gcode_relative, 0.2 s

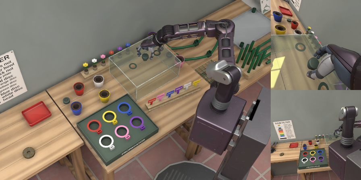R 516 -306 151, -1 12 -99, 99 12 0, 50, tips 13 8 104, 20 71 105, 5 71 105, -8 34 56, -18 32 50. Base. Camera -11 826 1511, 27 -54 -80, -87 -49 3

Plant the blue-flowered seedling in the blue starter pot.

G91 G1 X0.0 Y0.0 Z0.0 A0.0 B0.0 C0.0 S39.3
M100 (thumb) -0.1 6.3 0.0
M100 (index) 0.0 -5.3 -0.1
M100 (middle) 0.0 -5.2 0.0
